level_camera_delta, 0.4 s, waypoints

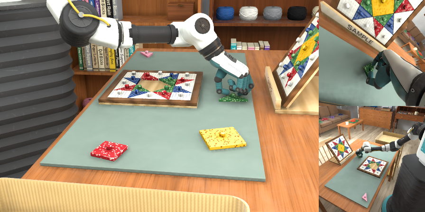R 201 394 981, 0 100 0, 97 0 -25, 11, tips 17 29 107, 18 65 108, 6 43 74, -10 40 66, -21 39 59. Base. Camera 414, -1 39 92, 100 3 0

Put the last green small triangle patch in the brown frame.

R500507500500500500499t500502500i500497500m500500500r500500500l500500500 B500500500
